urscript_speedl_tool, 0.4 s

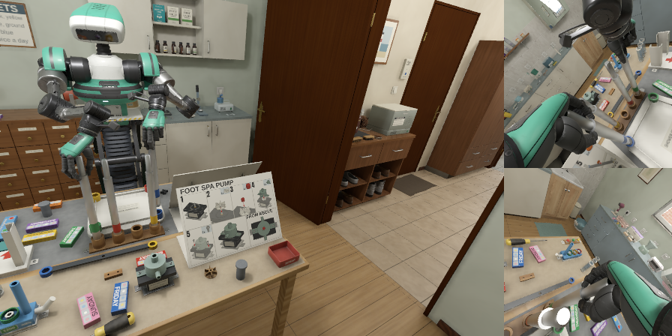R -540 448 765, 0 100 0, -44 0 -90, 19, tips 15 28 124, 24 64 125, 5 62 125, -10 40 60, -21 40 54. L -367 397 946, 0 100 -1, -6 1 100, 20, tips 15 -28 124, 24 -64 125, 6 -62 125, -10 -43 56, -22 -42 51. Base. Camera 772, 4 44 90, 100 -8 0

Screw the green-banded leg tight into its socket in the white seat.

speedl(in_tool([-0.012, -0.007, -0.097, 0.00, 0.00, -0.35]), a=5) # right
rq_move(243) # right
set_thumb([0.000, 0.000, 0.000]) # right
set_index([0.000, 0.000, 0.000]) # right
set_middle([0.000, 0.000, 0.000]) # right
set_ring([0.000, 0.004, -0.007]) # right
set_little([-0.002, 0.002, -0.006]) # right
speedl(in_tool([0.000, 0.000, 0.000, 0.00, 0.00, 0.00]), a=5) # left
rq_move(242) # left
set_thumb([0.000, 0.000, 0.000]) # left
set_index([0.000, 0.000, 0.000]) # left
set_middle([0.000, 0.000, 0.000]) # left
set_ring([0.000, 0.000, 0.000]) # left
set_little([0.000, 0.000, 0.000]) # left
set_base([0.000, 0.000, 0.000])
